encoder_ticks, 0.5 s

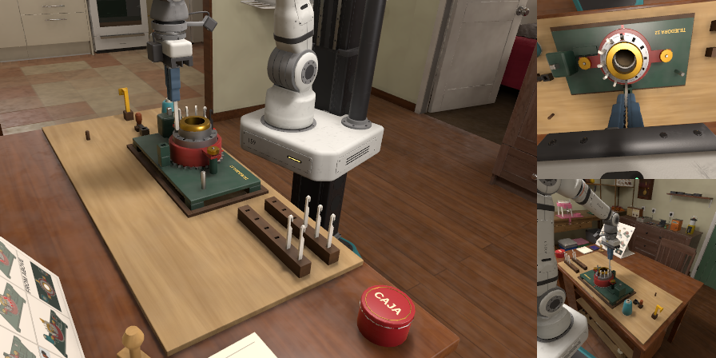R joints 2 5 117 0 58 -167, 466 -10 204, 0 1 -100, 26 97 1, 3. Torso joints 384. Camera 1035 734 527, -67 -55 -49, -65 75 5
2066,2103,3379,2053,2710,149,3,384

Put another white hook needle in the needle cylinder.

2066,2108,3389,2053,2694,151,0,384
